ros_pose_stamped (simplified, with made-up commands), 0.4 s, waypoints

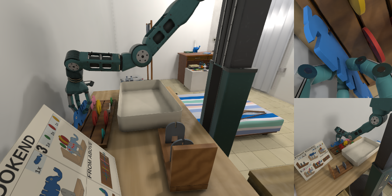R 595 155 84, -2 17 -99, -66 74 14, 1, tips 0 -6 151, 12 7 152, -5 3 151. Base. Camera 230 681 404, 8 -90 -42, -100 -7 -2
pose: {position: {x: 0.5946, y: 0.1548, z: 0.0841}, orientation: {x: -0.350, y: 0.933, z: 0.083, w: 0.018}}
gripper: {position: 0.0006}
thumb: {thumb_x: 0.0000, thumb_y: -0.0064, thumb_z: 0.1508}
index: {index_x: 0.0115, index_y: 0.0067, index_z: 0.1516}
middle: {middle_x: -0.0053, middle_y: 0.0031, middle_z: 0.1514}
base: {forward: 0.0000, left: 0.0000, turn_left: 0.000}

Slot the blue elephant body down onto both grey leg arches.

pose: {position: {x: 0.5919, y: 0.1552, z: 0.1581}, orientation: {x: -0.344, y: 0.935, z: 0.085, w: 0.023}}
gripper: {position: 0.0199}
thumb: {thumb_x: 0.0000, thumb_y: 0.0136, thumb_z: 0.1374}
index: {index_x: -0.0157, index_y: -0.0093, index_z: 0.1306}
middle: {middle_x: 0.0196, middle_y: -0.0119, middle_z: 0.1296}
base: {forward: -0.0001, left: 0.0000, turn_left: 0.000}
